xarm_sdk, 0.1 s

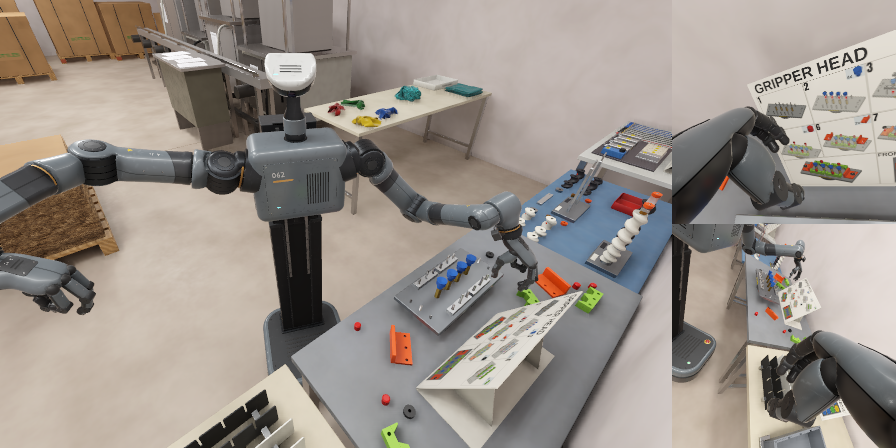R 447 -501 411, 1 1 -100, 17 98 1, 33, tips 17 22 124, 26 71 125, 6 71 124, -13 40 67. L 475 534 227, 2 -17 -99, -68 -73 11, 57, tips 16 -10 123, 27 -83 125, 6 -83 124, -13 -40 67. Base. Camera 938 -133 898, -76 23 -61, 27 96 2
right.set_servo_cartesian([447.1, -501.2, 410.7, 179.5, 0.2, 170.0])
right.set_gripper_position(288)
right.move_thumb(17.2, 22.4, 123.6)
right.move_index(25.8, 71.5, 124.5)
right.move_middle(5.6, 71.4, 124.2)
right.move_ring(-13.1, 40.4, 66.8)
left.set_servo_cartesian([475.1, 533.5, 226.9, 173.8, -7.5, -42.2])
left.set_gripper_position(501)
left.move_thumb(16.5, -10.3, 123.2)
left.move_index(26.9, -83.3, 124.7)
left.move_middle(5.6, -83.2, 124.2)
left.move_ring(-13.1, -40.0, 66.7)
base.move(0.0, 0.0, 0.0)

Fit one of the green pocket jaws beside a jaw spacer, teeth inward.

right.set_servo_cartesian([447.3, -501.3, 410.6, 179.5, 0.2, 170.0])
right.move_thumb(17.1, 22.0, 123.6)
right.move_index(25.4, 71.9, 124.5)
right.move_middle(5.6, 71.5, 124.2)
right.move_ring(-13.2, 40.4, 66.9)
left.set_servo_cartesian([469.4, 586.5, 214.8, 173.6, -8.1, -33.7])
left.set_gripper_position(500)
left.move_thumb(16.6, -10.3, 123.3)
left.move_index(26.8, -83.5, 124.7)
left.move_middle(5.6, -83.3, 124.2)
left.move_ring(-13.3, -39.9, 66.0)
